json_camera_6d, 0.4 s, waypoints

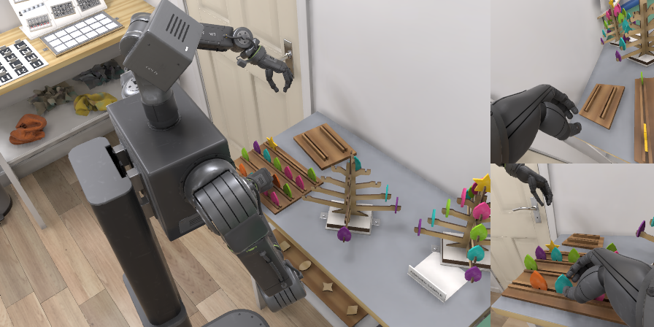R 27 44 1538, -19 10 98, 85 -47 22, 14, tips 11 28 104, 17 54 105, 3 55 105, -10 61 102, -23 63 92. L 112 -239 1627, 21 82 53, -97 10 23, 14, tips 10 -28 104, 18 -55 105, 3 -54 105, -10 -61 102, -23 -63 92. Base. Camera 1139, -13 -72 -69
{"right": {"position": [0.027, 0.044, 1.538], "rotation": [-0.483, -0.875, -0.008, 0.854, -0.473, 0.215], "gripper": 0.014, "thumb": [0.011, 0.028, 0.104], "index": [0.017, 0.054, 0.105], "middle": [0.003, 0.055, 0.105], "ring": [-0.010, 0.061, 0.102], "little": [-0.023, 0.063, 0.092]}, "left": {"position": [0.112, -0.239, 1.627], "rotation": [-0.143, 0.558, -0.817, -0.967, 0.096, 0.235], "gripper": 0.014, "thumb": [0.010, -0.028, 0.104], "index": [0.018, -0.055, 0.105], "middle": [0.003, -0.054, 0.105], "ring": [-0.010, -0.061, 0.102], "little": [-0.023, -0.063, 0.092]}, "base": [0.000, 0.000, 0.000]}

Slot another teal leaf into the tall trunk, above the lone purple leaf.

{"right": {"position": [0.027, 0.049, 1.545], "rotation": [-0.483, -0.876, -0.007, 0.854, -0.473, 0.216], "gripper": 0.015, "thumb": [0.011, 0.028, 0.104], "index": [0.017, 0.054, 0.105], "middle": [0.003, 0.055, 0.105], "ring": [-0.010, 0.061, 0.102], "little": [-0.023, 0.063, 0.092]}, "left": {"position": [0.112, -0.239, 1.626], "rotation": [-0.144, 0.558, -0.817, -0.967, 0.096, 0.235], "gripper": 0.014, "thumb": [0.010, -0.028, 0.104], "index": [0.018, -0.055, 0.105], "middle": [0.003, -0.054, 0.105], "ring": [-0.010, -0.062, 0.102], "little": [-0.023, -0.064, 0.092]}, "base": [0.000, 0.000, 0.000]}
